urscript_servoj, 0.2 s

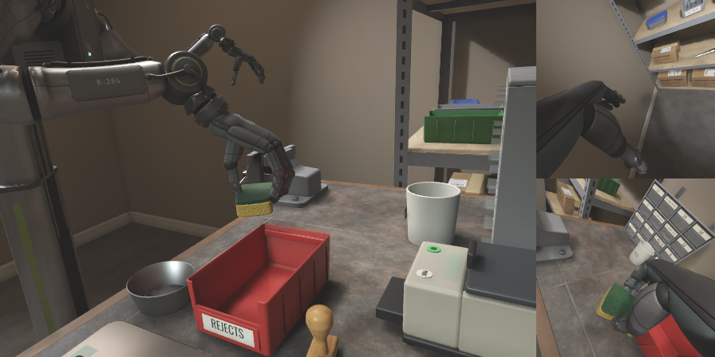R joints -9 63 111 43 -59 33, 492 -590 114, 0 0 -100, 98 -20 0, 50, tips 19 19 149, 25 87 150, 5 86 149, -15 82 145, -33 83 130. L joints 32 51 98 47 -89 15, 688 495 289, 0 0 -100, -100 0 0, 114, tips 18 13 147, 25 -124 148, 5 -124 149, -15 -125 145, -33 -123 122. Torso joints 876. Camera 368 -1253 337, 20 94 -28, 97 -23 -8
servoj([-0.1540, 1.1026, 1.9418, 0.7514, -1.0331, 0.5768]) # right
rq_move(144) # right
set_thumb([0.019, 0.019, 0.149]) # right
set_index([0.025, 0.087, 0.150]) # right
set_middle([0.005, 0.086, 0.149]) # right
set_ring([-0.015, 0.082, 0.145]) # right
set_little([-0.033, 0.083, 0.130]) # right
servoj([0.5630, 0.8822, 1.7080, 0.8161, -1.5616, 0.2599]) # left
rq_move(0) # left
set_thumb([0.018, 0.013, 0.147]) # left
set_index([0.025, -0.124, 0.148]) # left
set_middle([0.005, -0.124, 0.149]) # left
set_ring([-0.015, -0.125, 0.145]) # left
set_little([-0.033, -0.123, 0.122]) # left
set_torso([0.876])

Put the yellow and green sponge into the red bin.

servoj([-0.2100, 1.2282, 1.8174, 1.0559, -0.8242, 0.2361]) # right
rq_move(178) # right
set_thumb([0.017, 0.025, 0.148]) # right
set_index([0.025, 0.084, 0.149]) # right
set_middle([0.005, 0.085, 0.149]) # right
set_ring([-0.015, 0.080, 0.145]) # right
servoj([0.5637, 0.8812, 1.7076, 0.8149, -1.5625, 0.2591]) # left
